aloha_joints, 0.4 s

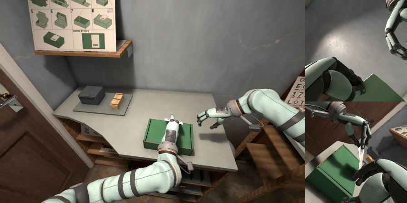R joints 53 57 -38 96 125 -75 -26, 507 -160 937, 3 17 -98, 14 97 18, 36, tips 13 15 104, 18 63 105, 4 63 105. L joints 33 12 -57 113 95 85 -136, 485 -23 966, 87 -4 -50, -50 3 -87, 0, tips 13 -35 103, 19 -42 105, 4 -44 104. Torso joints 235. Base. Head 8 34. Camera 152 10 1368, 74 12 -66, 14 -99 -2
[0.575, 0.214, -0.993, 1.977, 1.651, 1.486, -2.380, 0.00, 0.013, -0.035, 0.103, 0.019, -0.042, 0.105, 0.004, -0.044, 0.104, 0.930, 1.001, -0.669, 1.668, 2.185, -1.316, -0.453, 0.44, 0.013, 0.015, 0.104, 0.018, 0.063, 0.105, 0.004, 0.063, 0.105, 0.235, 0.000, 0.000, 0.000, 0.138, 0.590]

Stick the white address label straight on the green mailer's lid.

[0.580, 0.198, -0.999, 1.958, 1.647, 1.483, -2.373, 0.00, 0.015, -0.048, 0.098, 0.017, -0.030, 0.100, 0.004, -0.040, 0.102, 0.930, 1.001, -0.669, 1.667, 2.185, -1.316, -0.453, 0.44, 0.013, 0.015, 0.104, 0.018, 0.064, 0.105, 0.004, 0.063, 0.105, 0.235, 0.000, 0.000, 0.000, 0.137, 0.590]
